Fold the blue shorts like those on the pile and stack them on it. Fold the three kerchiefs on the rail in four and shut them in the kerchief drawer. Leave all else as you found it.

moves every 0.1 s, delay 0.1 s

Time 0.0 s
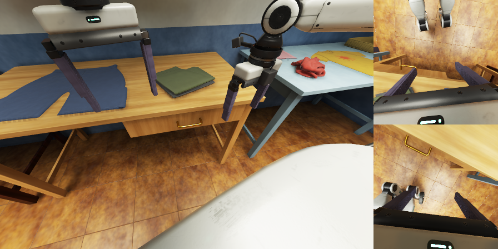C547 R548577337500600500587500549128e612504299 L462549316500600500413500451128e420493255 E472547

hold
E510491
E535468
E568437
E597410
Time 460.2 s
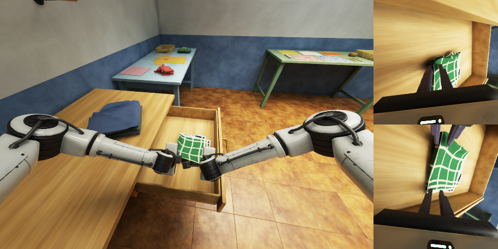C542 R523645344507578563512437577022e581550301 L486645350510577563512437576022e418552297 E500542

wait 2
R499498497e498497501 L500498497
R499496493e498496501 L499495494
R498492490e499495501 L498492491
R497489489 L498489489499501500500e495490500
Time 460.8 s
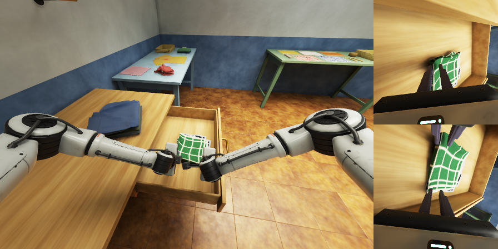C542 R523645343507578563512437577022e580549301 L486645349510577563512437576022e417551297 E500542

R497488489499501501500 L498487489498500501500e497487501
R498487489498501501500 L498487489498500501500e498487501
R499486490498501500500 L499487490497500501500e496489500
R498485492498500499500 L499486492e497489500
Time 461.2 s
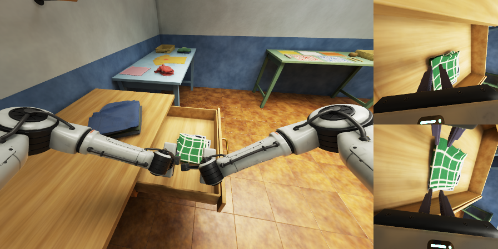C542 R522639338506579562513438578022e581546301 L485639344510579561513438578022e415546297 E500542

R499485493497500499500 L499484494498500500500
R500485494497501500500 L498484494497500500500
R500484495497501500500 L498484496497500501500
R500484496497500500500 L497484497497500501500
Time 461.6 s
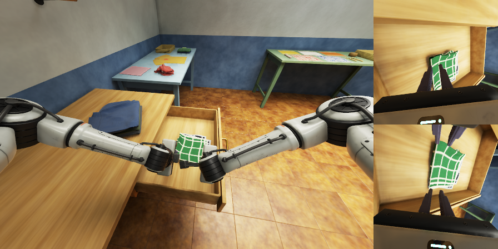C542 R522633334507581558513441580022e582541301 L485632341510581558513441580022e413541297 E500542

R501484496497500500500 L497484498497500500500
R501483497497500500500 L498483498497500500500
R501484497497500500500 L498484498497500501500
R501484497497501500500 L497484498497500501500
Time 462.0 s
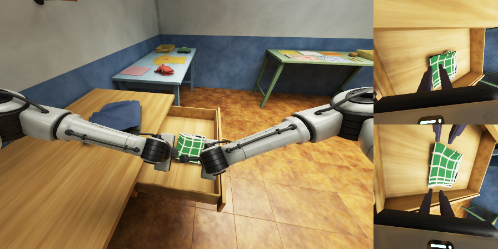C542 R522625333507583555513445582022e585536300 L484625339509583554513445582022e411535296 E500542

R502484498497501500500 L497483499497500501500
R502484499497500500500 L497484499497500500500
R502487499e503488498 L498487499498500500500e497488497
R501490500499500500500 L499491499e501491499
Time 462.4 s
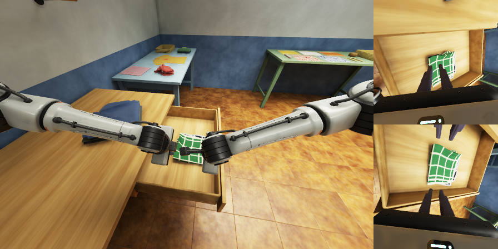C542 R523618332508586551514449585022e587531299 L482618339508586550514449585022e409530295 E500542

L500496499499500500500
R500499500 L500499500
hold
R500500500
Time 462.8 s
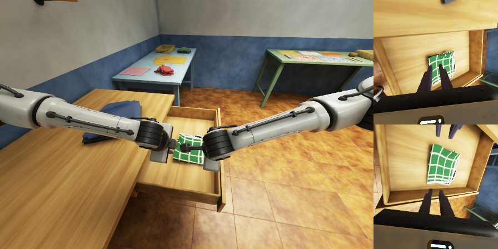C542 R523616332508586550514449585022e588529299 L482616338508587549514450586022e408528294 E500542

R500498500 L500498500501500500503
R500491502502500500500 L498491501503500500500
R499482504505500499505 L496482502505500500506
R497471507508501498500 L492471504508500499500
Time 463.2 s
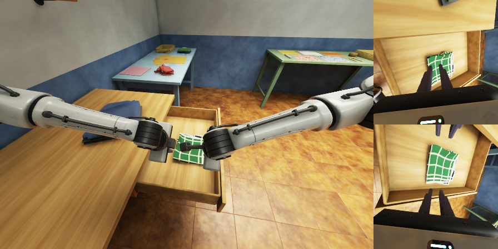C542 R523613332508585552514448584022e588528299 L481613339508585552514448584025e408527294 E500542

R496464509511501498509 L487464506511499498504
R494462510512500498500 L483462507512500498500
R493463511512500497511e488480499 L481463509512500498503e477487482
R493464512512500497500e486480499 L479465510513499498500
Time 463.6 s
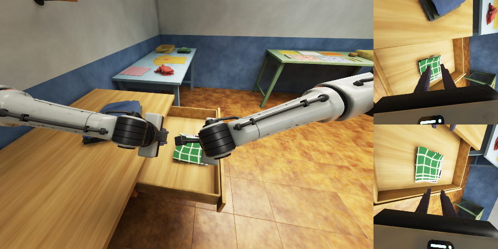C542 R521598336510575565512434574034e585522298 L475598341510575565512434574035e400522289 E500542

R493466512513499497500 L476466510514499498500
R492468512514499498500 L473468512514499498500
R491471511514499498505 L471471513513499498505
R490474511513499498500 L469474513513499498500
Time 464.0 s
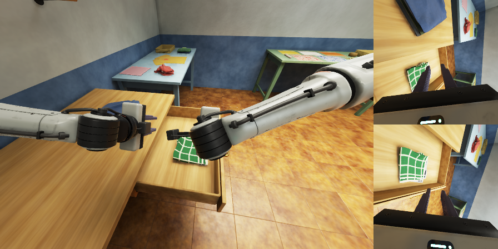C542 R518583341512561579509420560040e580515298 L464583346511560579509420559040e388519279 E500542

R491476510512499498500 L467476513512499499500
R491477510511500498500 L467478514511499499500
R491478510511500498504e484491500 L467478514511499498504e477509468
R490480510511499498500e484490499 L465479514511499498500
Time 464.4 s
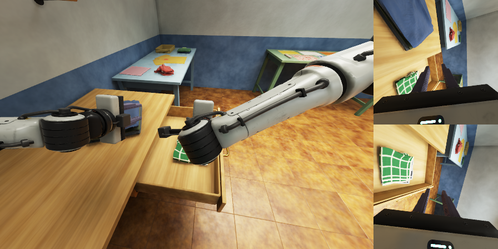C542 R513572346513545588506411545044e573511298 L450572352511545589506411544044e376524265 E500542

R490481509510499498500e486494500 L466481513510500499500
R492485508508499499500e490497500 L472486511508500499500
R495491506505500500500 L480490508506499499500
R497495503503500500500 L490495504
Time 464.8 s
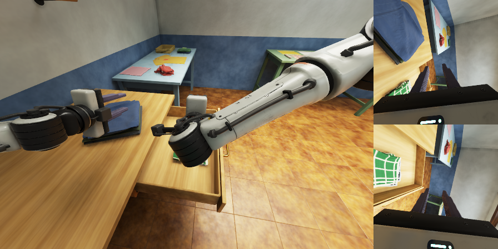C542 R510565349512533594504405532043e568509298 L437565357512532594504405532044e369528252 E500542

hold
hold
hold
B500500502
B500500506
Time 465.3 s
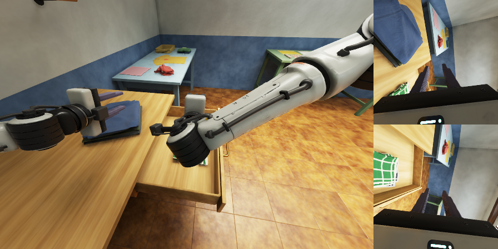C542 R509564350512531594504405531043e566508298 L435564357511531594504405530044e368529250 E500542

B500500513
B500500520
L499500500 B500500527
B500500534
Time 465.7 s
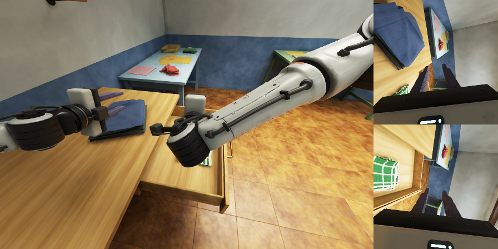C542 R509564350512531594504405531043e567508297 L435564357511531594504405531044e368529252 E500542

R499500500 L499500500 B500500540
L499500500 B500500546
B500500551
B500500556
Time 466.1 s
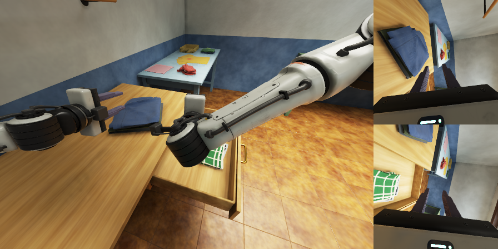C542 R509564350512531594504405531043e568508297 L435564357511531594504405531044e368529252 E500542

B500500562
L499500499 B500500567
R499500500 B500500570
B500500573
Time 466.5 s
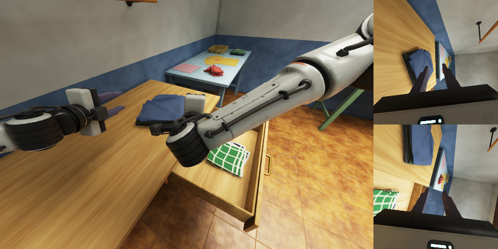C542 R509564350512531594504405531043e569508296 L435564357511531594504405531044e369530253 E500542

B500500576
R500500499500499500500 B500500579
B500500581
R500500500 B500500583
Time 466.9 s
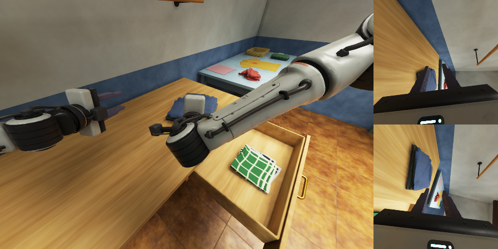C542 R509565350512531594504405531043e569509296 L435564357511531594504405530044e369530253 E500542

B500500583
B500500583
B500500583
B500500582
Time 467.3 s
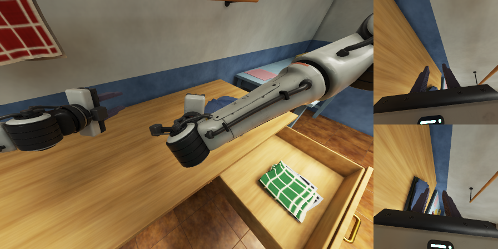C542 R509565350512531594504405531043e569509296 L435564357511531594504405530044e369530254 E500542

B500500580
B500500578
B500500576
B500500572
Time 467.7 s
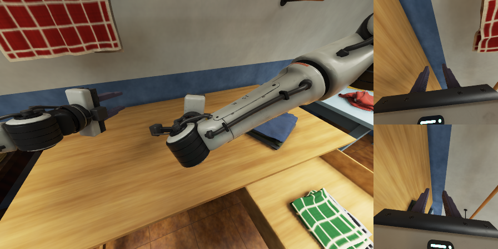C542 R509565350512531594504405531043e569509296 L435564357511531594504405530044e369530253 E500542

B500500568
B500500564
B500500560
R500500500500500500500 B500500555
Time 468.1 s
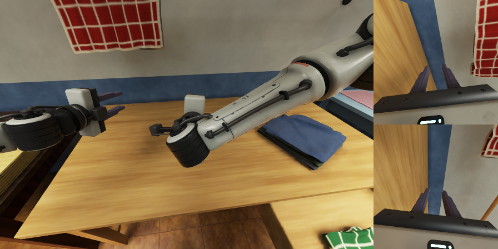C542 R509565350512531594504405531043e568509296 L435564357511531594504405530044e368530252 E500542

R501500500 B500500549
L501500501 B500500543
B500500537
B500500530
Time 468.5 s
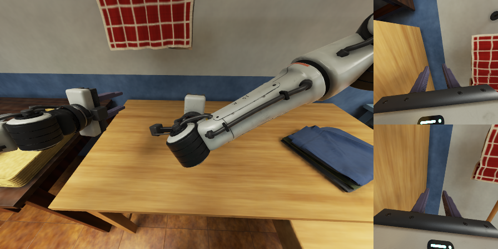C542 R509565350512531594504405531043e568509297 L435564357511531594504405530044e368530251 E500542

B500500524
R501500500 B500500517
L501500501 B500500510
R501500500
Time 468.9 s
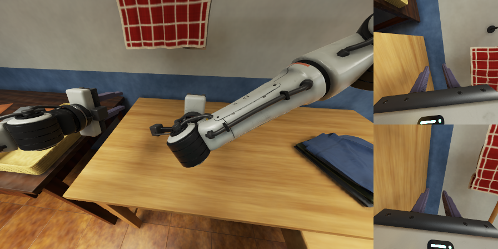C542 R509565350512531594504405531043e567509298 L435564357511531594504405530044e368530250 E500542

L501500500
hold
hold
L500500501
R501497504503500500500 L500497504503500500500
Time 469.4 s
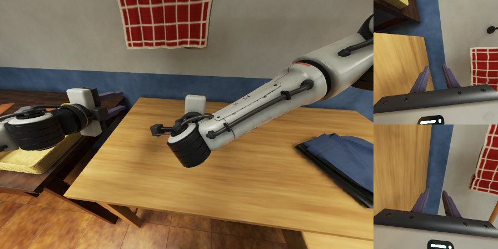C542 R509565350512531594504405531043e567508298 L435564357511531594504405530044e368529250 E500542

R501494508507500499500 L500494507507500499500
R501490512511500498500 L501491512511500498500
R502487516515500498500 L501488516515500498500
R502485518516500498500 L501486518516500498500
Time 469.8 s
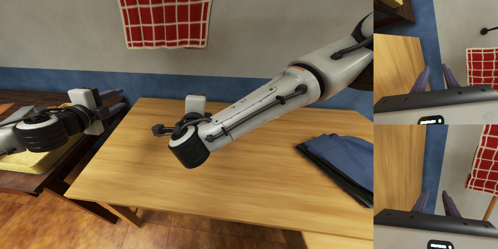C542 R510562353512522597503402522043e565509298 L435562361512521597503402521044e368531252 E500542

R502485518516500498500 L502486518516500497500
R502484519516500498500 L502486518516500497500
R502484520516499498500e489502501 L502485519516500498500
R502484520516499497500 L502485519516500498500
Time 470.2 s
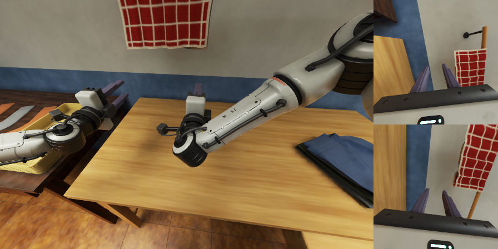C542 R510555361512497599500400497043e561511299 L436556369512497599499400497044e371536258 E500542

R502484520516500497500 L502485519516500498500
R502484521515500498500 L502486519516500498500e514508522
R503484521515500498500e497514504 L502485520516500498500
R503483521516499498500e502521507 L502484521516500498500
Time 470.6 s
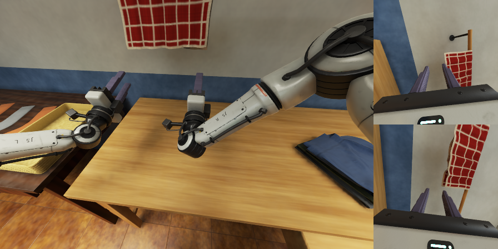C542 R511548370511473596497404473043e557513300 L436549377511473596497404473044e376539267 E500542

R502483522516499498500e506527508 L502485521516500498500
R503484524516500498500e506528506 L502486522516499498500
R503484524515500498500e504529505 L502485522515499498500
R503486520512500498500e503526504 L502488518512500498500
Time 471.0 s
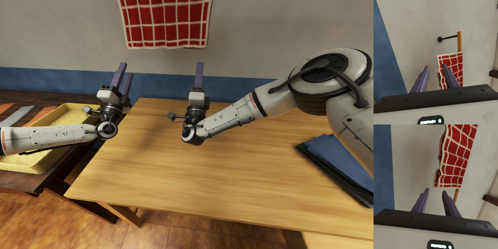C542 R512541380510450586494413450043e558524303 L437543387510450586494413450044e385544278 E500542

R502490514509500498500e504520502 L501492512508500499500
R501495507 L500495506504500500500
hold
hold
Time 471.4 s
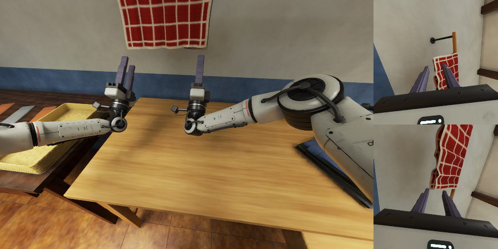C542 R513536387509438578492421439043e559533304 L438539393510439578493421439044e392547285 E500542

hold
R500498502 L499499503
R500495505e504502500 L499496505
R500493507e506504500 L499493507
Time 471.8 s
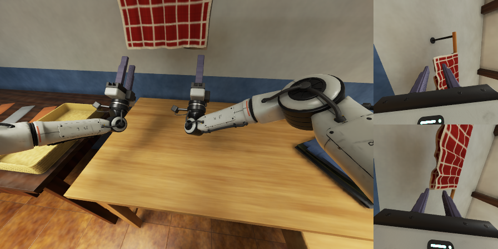C542 R513536387509439578492421439043e559533304 L438539393510439578493421439044e392547285 E500542

R501492508e505502500 L499492509
R501491509e503501500 L499492510
R501490509e503501500 L499491510500499499500
R501491509e503501500 L500491510
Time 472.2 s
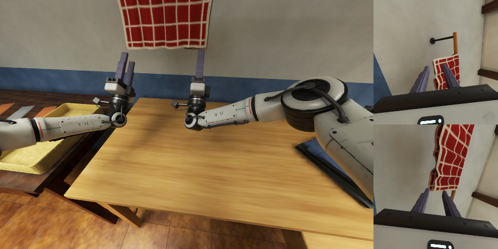C542 R513532391509439578493421439043e561534304 L437535397510439578493421439044e394546286 E500542

R501490509e503501500 L500490509
R501491509e501499500 L499492509500500500500
R501491509 L500492509
R501490509 L501491509
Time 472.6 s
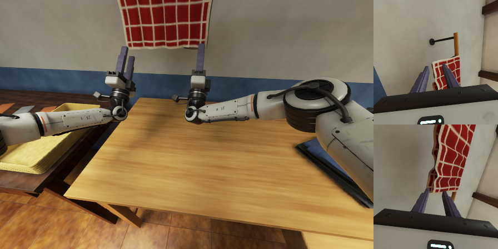C542 R513528395509439578493421439043e562534304 L437531401508438578493421439044e396545288 E500542

R501490509 L501490509
R501490508 L501490508
R501490507 L501489508
R501489507 L501489508
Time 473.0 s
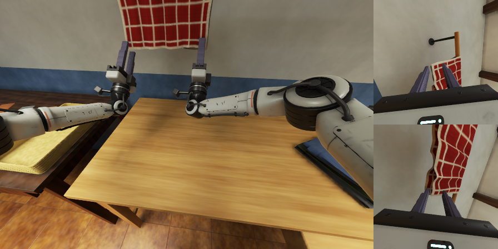C542 R514524399509439578493421439043e561533304 L437527405508438578493421439044e398543289 E500542

R501490508 L501490507
R501492507 L501493506
R500495505 L501495505
L500497503
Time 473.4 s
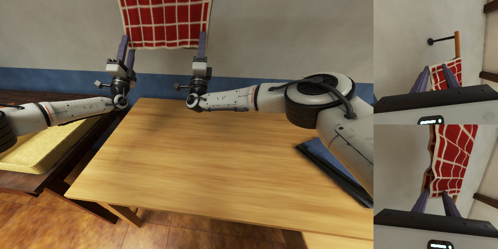C542 R514520402509439578493421439043e561532304 L438523408509439578493421439044e400542291 E500542

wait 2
R500500500
hold
R500500500500500500497 L500500500500500500496
R500500501 L500501501
R500501501501500500490 L500502501500500500489
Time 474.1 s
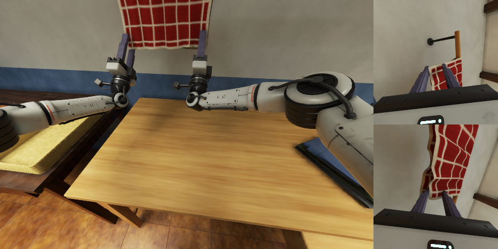C542 R514519402509439578493421439043e560532304 L438522409508439578493421439044e401542291 E500542

R500503502 L501503502
R500503502500500500492 L501503502500500500493
R501503502 L501503502
R501503502500500501493 L501503502500500501493
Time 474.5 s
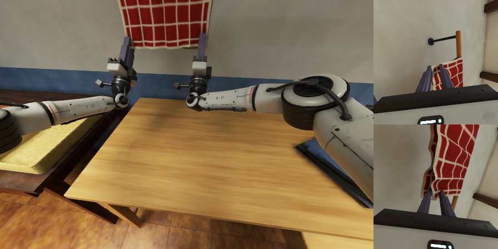C542 R514520403509438578493422438025e560533304 L438523409509438578493421439026e402542292 E500542

R500504503 L501503502
R500504503500500500494 L500503503500500500494
R501503502 L500504503
R501502502500500500495 L501504502500500500495
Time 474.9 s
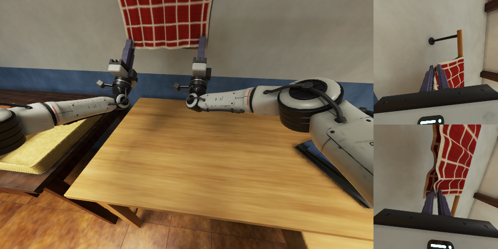C542 R515521404510438578493421438012e559534304 L438525410509438578493421439012e403543292 E500542

R500503502 L500503502
R499503502500500500495 L500503502500500500495
R500503502 L501502502
R500502502 L501501502
